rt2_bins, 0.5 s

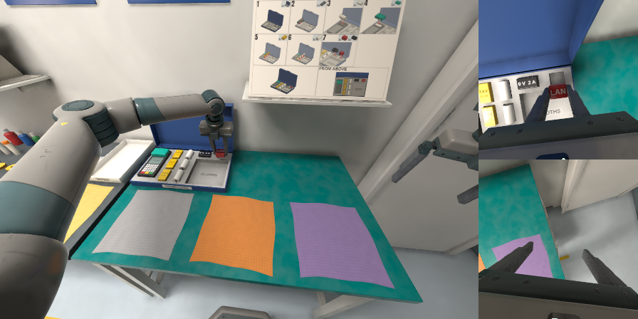R 479 -472 209, 15 -7 -99, -42 -91 0, 128. L 733 160 84, 20 0 -98, 0 -100 0, 43. Base. Head 6 40. Camera 140 7 550, 76 8 -65, 11 -99 0

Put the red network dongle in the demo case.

0 128 128 128 128 128 128 0 146 128 112 128 128 128 189 128 128 128 128 128
